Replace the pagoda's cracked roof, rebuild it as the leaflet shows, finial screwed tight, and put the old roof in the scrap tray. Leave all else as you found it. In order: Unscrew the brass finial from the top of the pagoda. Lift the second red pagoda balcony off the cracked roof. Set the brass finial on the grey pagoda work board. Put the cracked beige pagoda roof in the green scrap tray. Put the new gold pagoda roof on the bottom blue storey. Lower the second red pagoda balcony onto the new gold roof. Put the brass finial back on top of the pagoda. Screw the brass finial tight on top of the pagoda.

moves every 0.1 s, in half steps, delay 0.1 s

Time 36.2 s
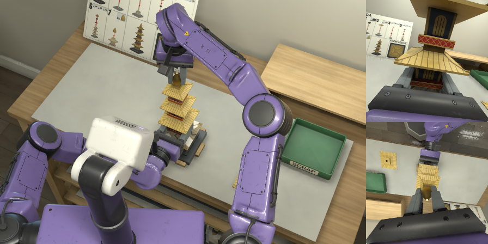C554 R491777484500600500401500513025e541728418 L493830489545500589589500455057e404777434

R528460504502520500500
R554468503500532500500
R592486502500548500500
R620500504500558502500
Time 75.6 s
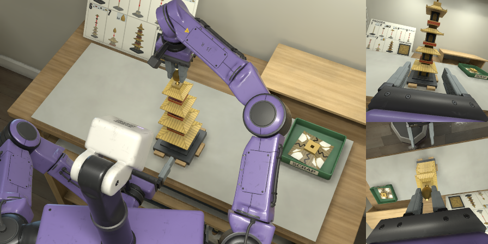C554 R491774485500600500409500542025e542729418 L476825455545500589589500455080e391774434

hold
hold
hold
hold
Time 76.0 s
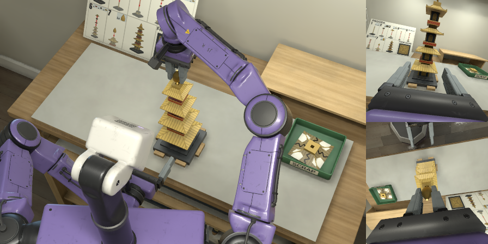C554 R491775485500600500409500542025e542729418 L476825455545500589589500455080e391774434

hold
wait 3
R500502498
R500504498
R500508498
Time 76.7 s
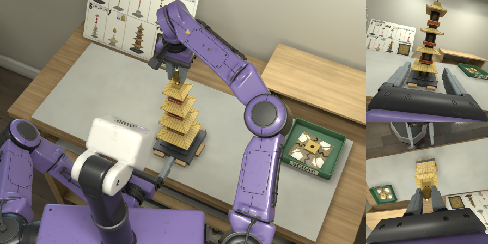C554 R491775484500600500409500542025e542729418 L476825456545500589589500455080e391774434

R500508498
R498510498
R498510500
R500510500
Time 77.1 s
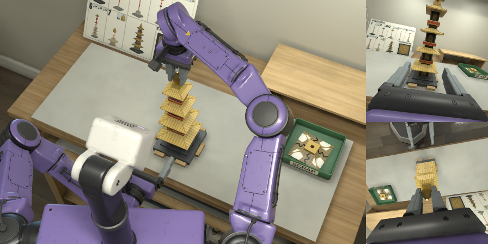C554 R491777484500600500409500542025e543730418 L476825455545500589589500455080e391774434

R500508500
hold
hold
hold
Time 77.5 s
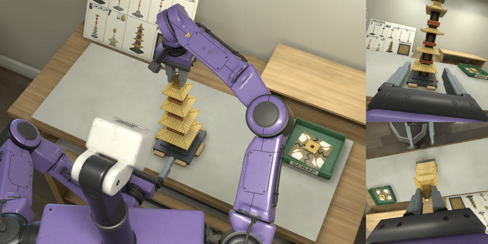C554 R491778484500600500409500542025e543730419 L476825456545500589589500455080e391774434

R502498500500544500500
R502498500500586500500
R502498500500624500500
R502498500500634500500
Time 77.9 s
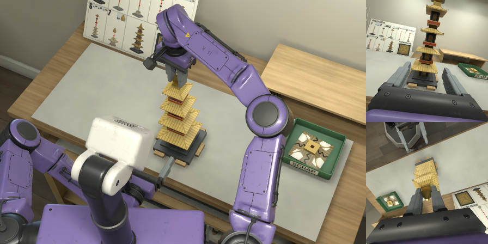C554 R491778484500600500431500573025e543730419 L476825456545500589589500455080e391774434

R502498500500636500500
R502498500500638500500
R502498500500638500500
R502498500500638500500
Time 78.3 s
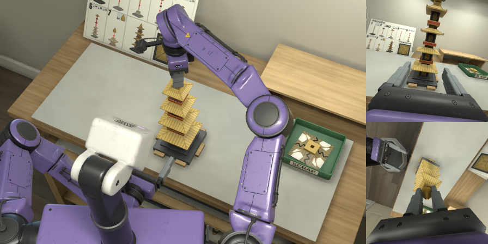C554 R491778484500600500503500600025e543731419 L476825456545500589589500455080e391774434

R502498500500636500500
R502498500500636500500
R502498498500638500500
R502498498500638500500
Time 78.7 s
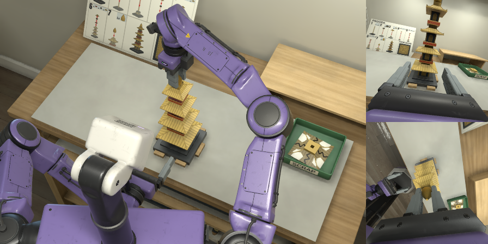C554 R491778484500600500573500568025e544732419 L476825456545500589589500455080e391774434

R502498498500638500500
R502498498500636500500e504514504
R502498498500636500500
R500498498500638500500
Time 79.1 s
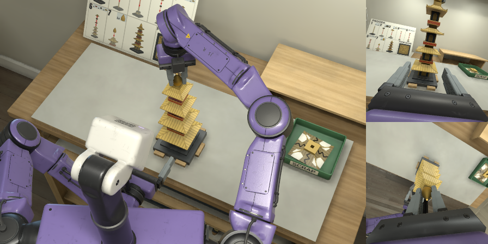C554 R491778484500600500600500496025e544734420 L476825456545500589589500455080e391774434

R500498498500638500500
R500498498500638500500
R500500498500636500500
R500500498500638500500
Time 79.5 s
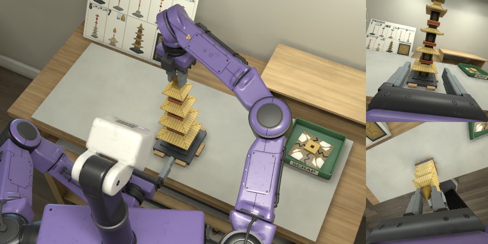C554 R491778484500600500567500426025e544735421 L476825456545500589589500455080e391774434

R500500498500638500500
R500500500500638500500
R500500500500636500500
R500500500500636500500
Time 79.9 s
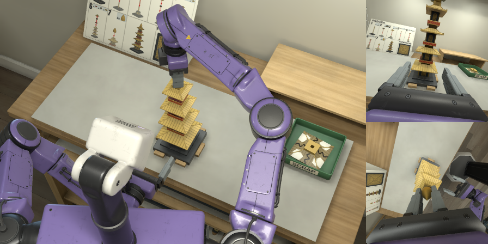C554 R491778484500600500495500400025e545737421 L476825456545500589589500455080e391774434

R500500500500636500500
R500500500500638500500
R500500500500638500500
R500500500500630500500
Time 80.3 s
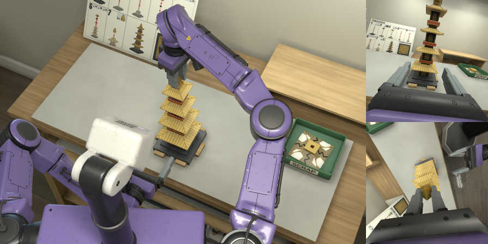C554 R491778484500600500425500434025e545739422 L476825455545500589589500455080e391774434

R500500500500592500500
R500500500500550500500
hold
hold
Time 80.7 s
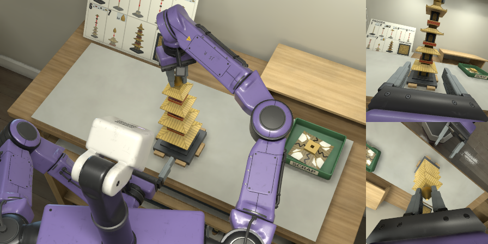C554 R491778484500600500405500469025e545740422 L476825455545500589589500455080e391774434

hold
R500500500500454500511
R500500500500408500500
R500500500500370500500
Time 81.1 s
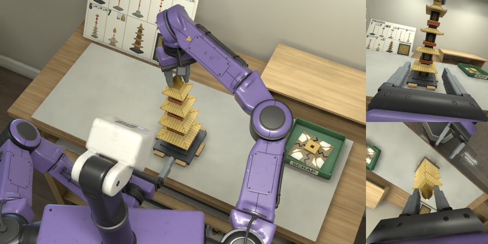C554 R491778484500600500413500451036e545740422 L476825456545500589589500455080e391774434

R500500498500360500500
R500500498500358500500
R500498500500356500500
R500498500500356500500
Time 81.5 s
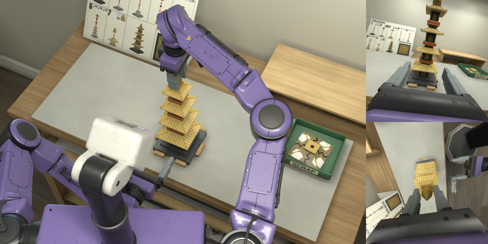C554 R491778484500600500476500403036e545737421 L476825455545500589589500455080e391774434

R500500500500356500500
R500500500500358500500
R500500500500358500500
R500500500500356500500
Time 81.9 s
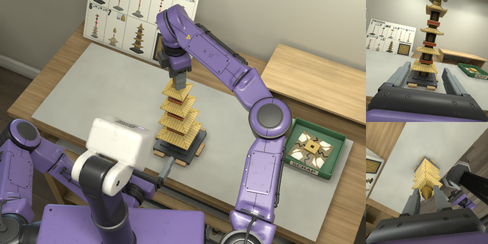C554 R491778484500600500555500417036e544735421 L476825455545500589589500455080e391774434

R500498500500356502500
R500498500500356502500
R500498500500356502500
R502500500502356500500
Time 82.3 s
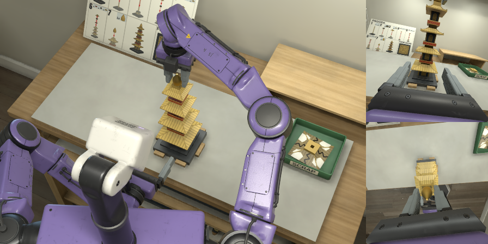C554 R491778484500600499599500484036e544734420 L476825455545500589589500455080e391774434

R500500500502356500500
R500500500502358500500
R500500500500358500500
R500500500500358500500
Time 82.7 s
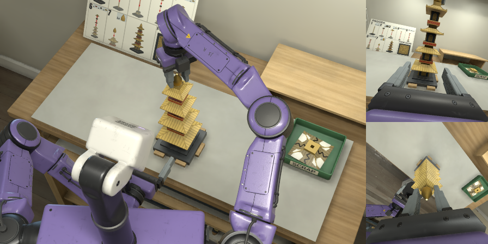C554 R491778484500600500578500562036e544732419 L476825455545500589589500455080e391774434

R500500500500356500500
R500500498500356500500
R500500498500356500500
R500498500500356500500
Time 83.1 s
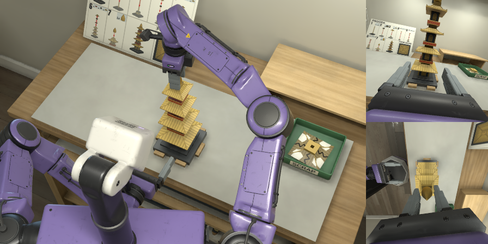C554 R491778484500600500507500600036e543731419 L476825455545500589589500455080e391774434

R500498500500356500500
R500500500500356500500
R500500500500358500500
R500500500500358500500
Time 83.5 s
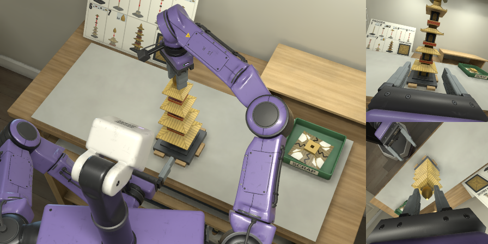C554 R491778484500600500431500573036e543730418 L476825455545500589589500455080e391774434

R500500500500364500500
R500500500500402500500
R500500500500454500464
R500500500500528500500
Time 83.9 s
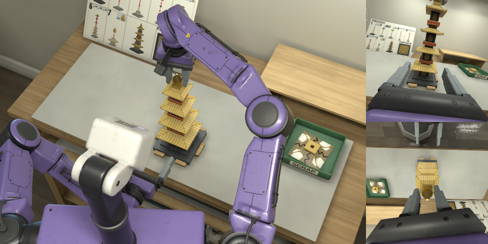C554 R491778484500600500402500520025e543730418 L476825455545500589589500455080e391774434

R500500500500588500500
R500500500500628500500
R500500500500642500500
R500500500500646500500
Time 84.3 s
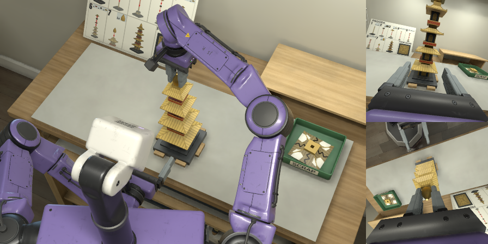C554 R491778484500600500429500571025e543730419 L476825455545500589589500455080e391774434

R500500500500646500500
R500500500500646500500e506510504
R500500500500644500500
R500500500500644500500
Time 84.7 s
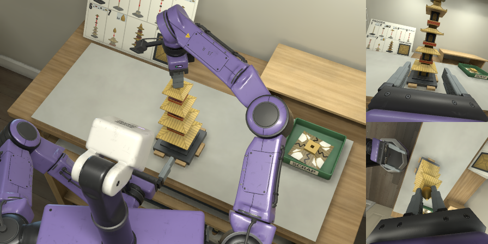C554 R491778484500600500505500600025e543731419 L476825456545500589589500455080e391774434

R500500500500644500500
R500500500500646500500
R500500500500646500500
R500500500500646500500
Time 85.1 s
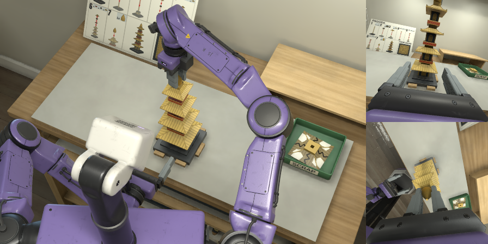C554 R491778484500600500578500563025e544733420 L476825455545500589589500455080e391774434

R500500500500646500500
R500500500500646500500
R500500500500644500500
R500500500500644500500
